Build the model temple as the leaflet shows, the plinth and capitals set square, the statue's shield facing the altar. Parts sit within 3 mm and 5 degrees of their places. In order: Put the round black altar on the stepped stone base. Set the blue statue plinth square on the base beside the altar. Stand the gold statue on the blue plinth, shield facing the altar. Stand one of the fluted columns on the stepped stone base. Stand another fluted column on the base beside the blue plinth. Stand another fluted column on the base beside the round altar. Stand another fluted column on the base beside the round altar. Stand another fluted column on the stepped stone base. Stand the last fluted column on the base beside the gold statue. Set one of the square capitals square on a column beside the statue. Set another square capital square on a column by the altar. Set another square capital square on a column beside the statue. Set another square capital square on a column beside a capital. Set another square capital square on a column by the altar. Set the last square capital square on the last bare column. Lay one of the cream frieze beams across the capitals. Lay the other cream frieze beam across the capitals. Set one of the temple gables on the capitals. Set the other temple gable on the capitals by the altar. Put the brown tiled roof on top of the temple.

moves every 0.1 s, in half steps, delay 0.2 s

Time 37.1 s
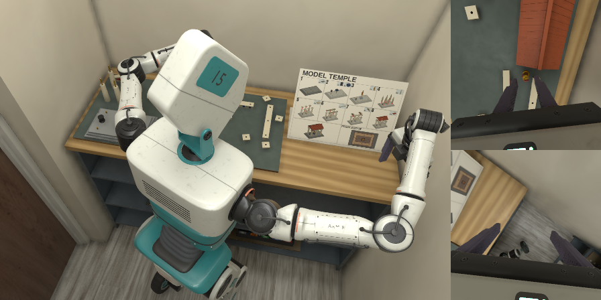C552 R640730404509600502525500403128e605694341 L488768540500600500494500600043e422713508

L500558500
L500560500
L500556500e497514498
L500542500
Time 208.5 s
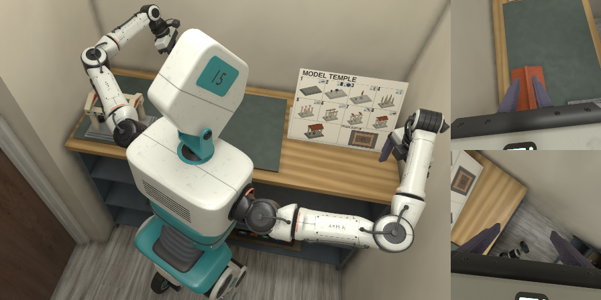C552 R640730404509600502525500403128e605695341 L466746554543590492481500402032e397693497

L499566502
L500570500
L500572500
L499572502500500500500
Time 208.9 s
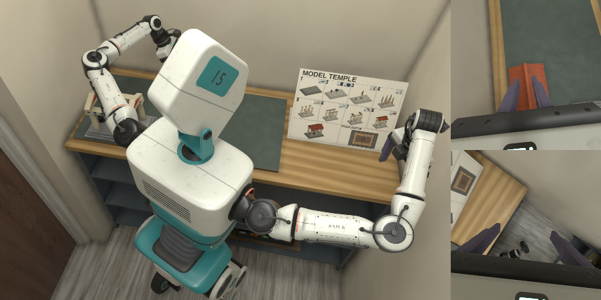C552 R640730404509600502525500403128e605695341 L466758555543590492481500402032e396697497

L500568500
L500560500
L500542500
L499524502500500500468
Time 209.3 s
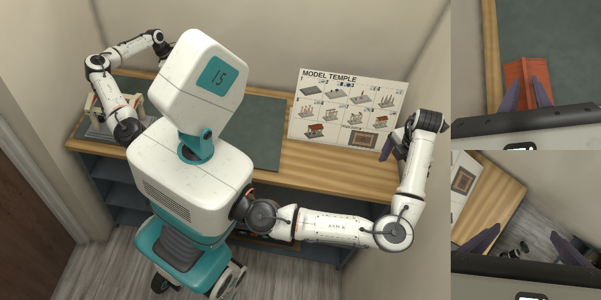C552 R640730404509600502525500403128e605695341 L466774554543590491480500402032e396702498

L500510500
L500502500
hold
hold
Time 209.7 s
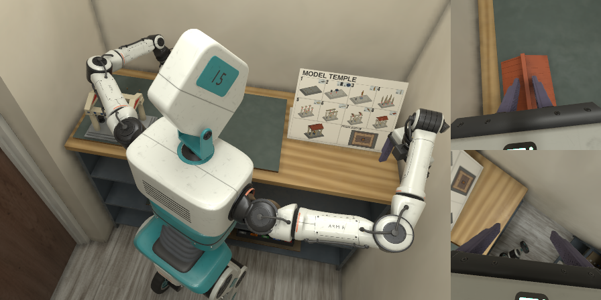C552 R640730404509600502525500403128e605695341 L466778554543590491480500402032e396704499

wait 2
L500494500
L500486500
L500466500
L500444500
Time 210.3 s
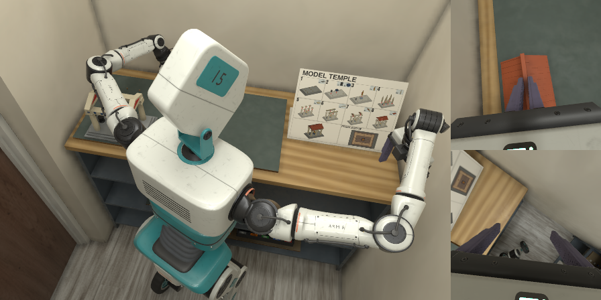C552 R640730404509600502525500403128e605695341 L466778554543590491480500402012e396704499

L500422500
L500408500
L498404499
L494404494501500498500e496474492
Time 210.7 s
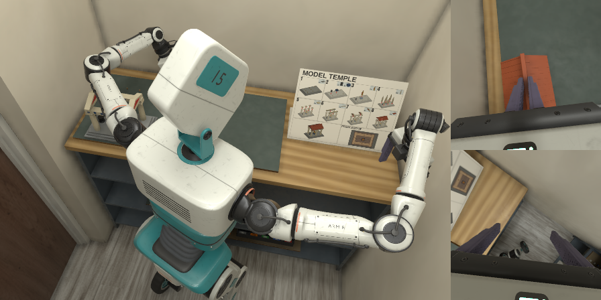C552 R640730404509600502525500403128e605695341 L465767554543590491480500402012e395701498

L479402481505500496500e471478476
L461402469510500492500e450494467
L441402456514502490500e431516452
L425402443517502489500
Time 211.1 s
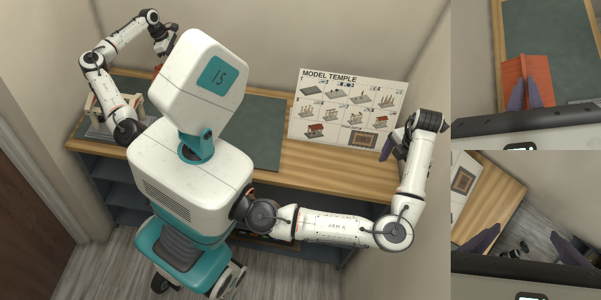C552 R641730404509600502525500403128e605695341 L463746553544590493481502402012e393696495

L416408434514500490500
L414418431510500492500
L414440431505502496500
L416462434
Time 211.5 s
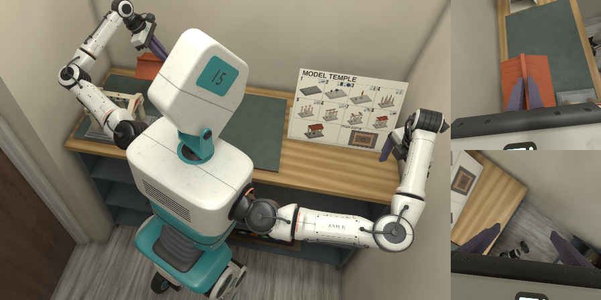C552 R640730404509600502525500403128e605695341 L448725541550586504482515403012e378703484

L442482454
L469496474
L482500483
L483498486499500502500
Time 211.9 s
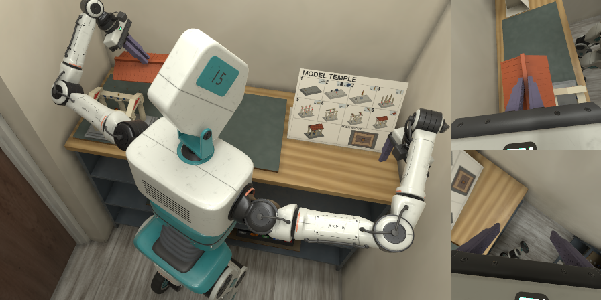C552 R640730404509600502525500403128e605695341 L431716528552585506482518403012e371711477

L481498485498500503500
Re500502500 L483500486e493500488
Re500504500 L484500487497500501500e486494481
L483500486e486492481
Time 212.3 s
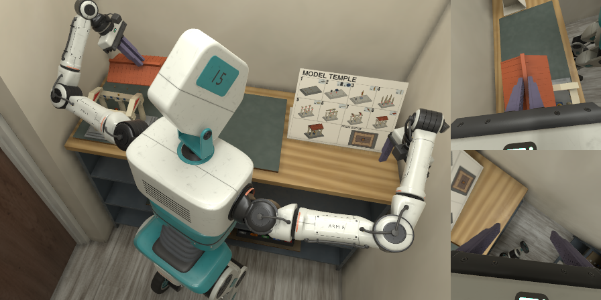C552 R640730404509600502525500403128e605695341 L427716525551586505481517403012e371713476

Re498498499 L483498486499500502500e487492479
L481498485e486494481
Re498500499 L469506474495500504500e482490469
Re500500500 L450512459491500506500e473480446
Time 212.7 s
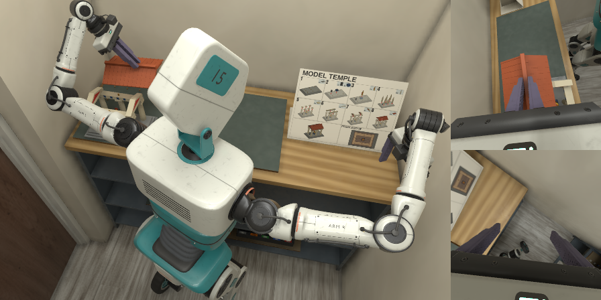C552 R640730404509600502525500403128e605695341 L424716522551586504481515403012e368712471

L440520450488500507500e471472435
L438536449487500508500e470470420
L440554450486500510500e474464413
L453558462490500508500e483462424
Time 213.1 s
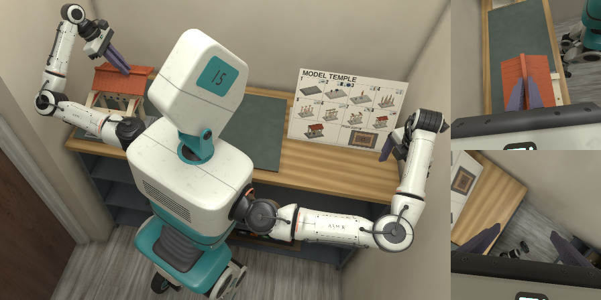C552 R640730404509600502525500403128e605695341 L414719514548588498481509402012e362708461

L472552477495500504500e491474448
L488536492e497480472
L496518499499500502500e500482486
L498506499e501490496
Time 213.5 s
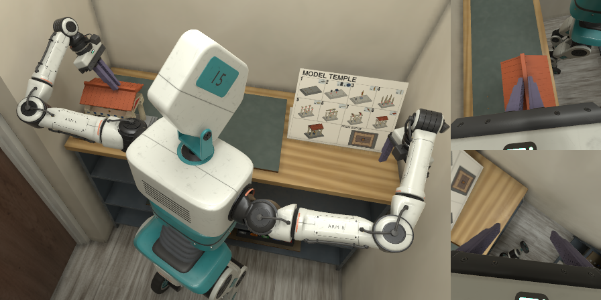C552 R640730404509600502525500403128e605695341 L404731506544590492480501402012e358701445

hold
hold
hold
L500500500
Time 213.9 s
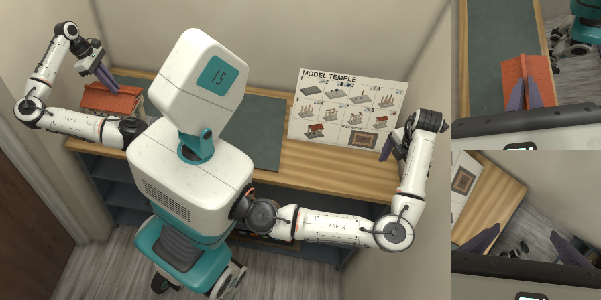C552 R640730404509600502525500403128e605694341 L404734506543590491480500402012e358699443

L500502500
L500506500
L500506500
L500506500
L498508499
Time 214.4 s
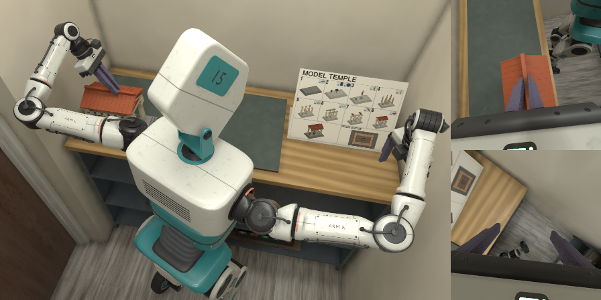C552 R640730404509600502525500403128e605694341 L404735506543590491480500402012e358699443

L498508499
L500508500
L500508500
L500508500
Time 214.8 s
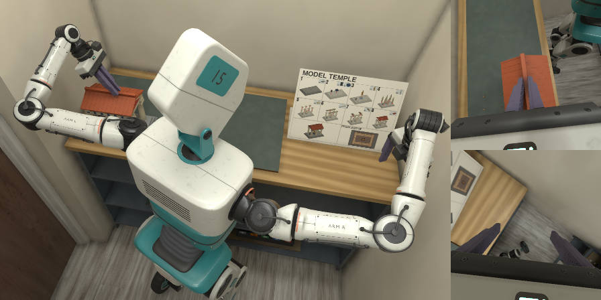C552 R640730404509600502525500403128e605694341 L404737506543590491480500402012e358699442

L500508500
L500508500
L498506499
hold
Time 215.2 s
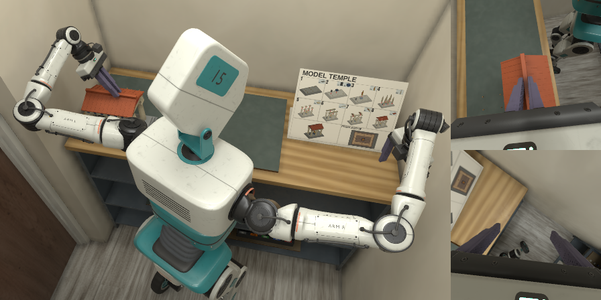C552 R640730404509600502525500403128e605694341 L404739506543590491480500402012e358699442

L500502500
L500502500
hold
L500498500500500500500
hold
hold
hold
L500500500500500500510
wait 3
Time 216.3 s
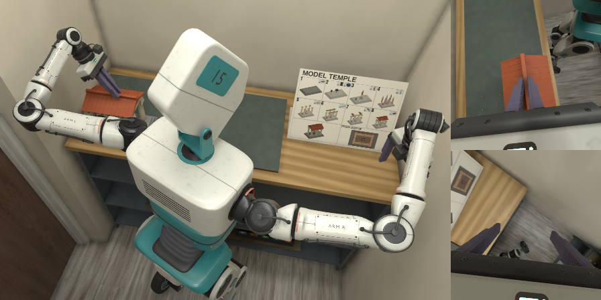C552 R640730404509600502525500403128e605694341 L404739506543590491480500402012e358699441

hold
hold
L500498500
L500492500
L500480500
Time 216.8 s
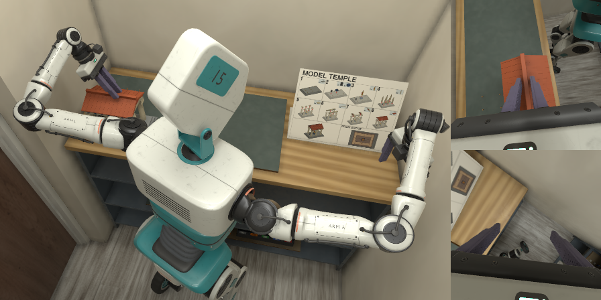C552 R640730404509600502525500403128e605694341 L404739506543590491480500402022e358699441

L500456500e503488507
L503442507504500498500e506472509
L509454530517500497500e504482505
L514474548527500496500e502494501
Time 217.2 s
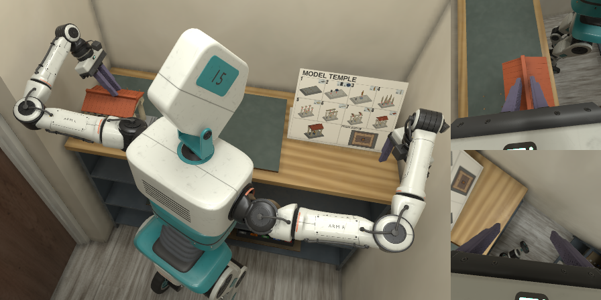C552 R640730404509600502525500403128e605694341 L404734506543590492480500402022e358698443

L509488533518500498500e503484492
L502496511e506466484
Le509454479
Le512450479
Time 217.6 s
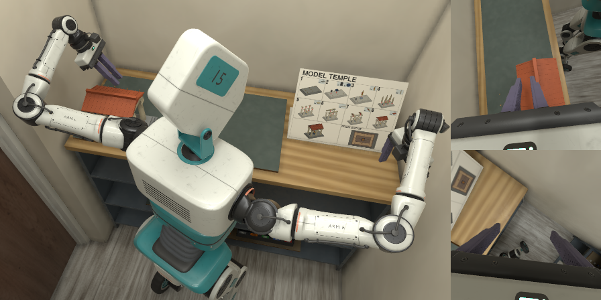C552 R640730404509600502525500403128e605695341 L406727513544590503480513403022e359694443

Le514452483
Le517452482
L505500518507500500540e517458489
L519498568527498499540e506488509
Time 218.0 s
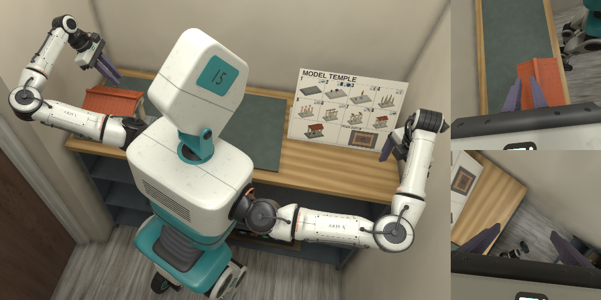C552 R640730404509600502525500403128e605694341 L406727513544590503480513403022e362684439

L531498612537498498540e500510539
L533500620521498504540
L531502612499498512538
L525506584487496513500e534518619
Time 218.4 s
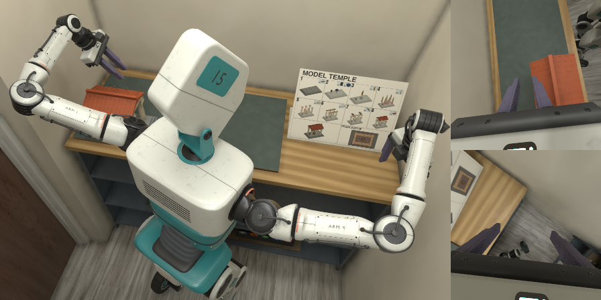C552 R640730404509600502525500403128e605694341 L409727526545588518481529406042e364680442

L513508552483496511500e532516589
L507508533483498508500
L507508529484498506500
L506510531483498508500
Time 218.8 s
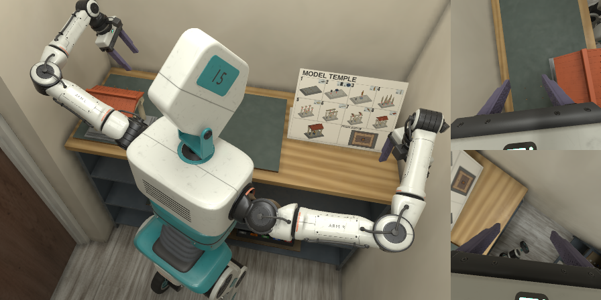C552 R640730404509600502525500403128e605694341 L415728544537592512480520404080e370683465

L507510529483498508500
L508514524486500507500e550486548
L507518519488500507500e540496537
L503514509
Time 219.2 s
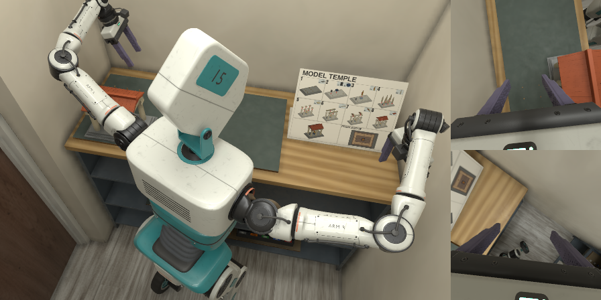C552 R640730404509600502525500403128e605694341 L416730550532595499480506402080e381679478

L501506503
hold
hold
hold
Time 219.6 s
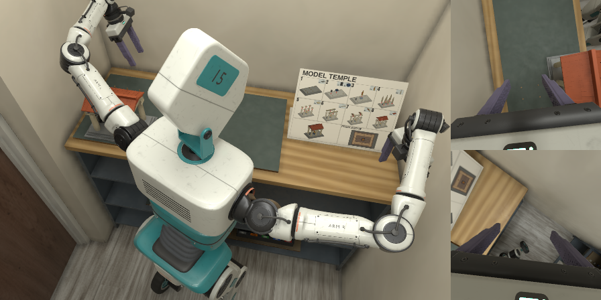C552 R640730404509600502525500403128e605694341 L417732553529596494480500402080e387678483

hold
hold
hold
hold
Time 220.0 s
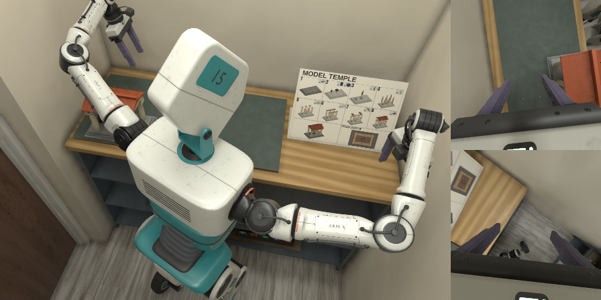C552 R640730404509600502525500403128e605694341 L417732553529596494480500402080e386678483

hold
hold
hold
hold
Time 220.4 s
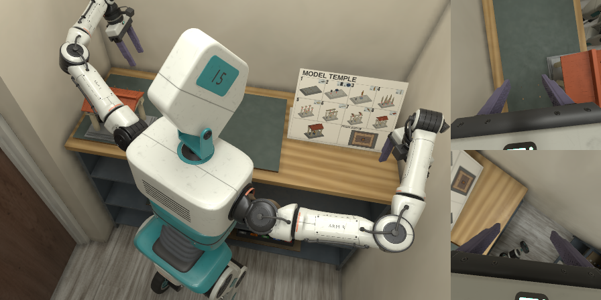C552 R640730404509600502525500403128e605694341 L417732553529596494480500402080e386678483

done
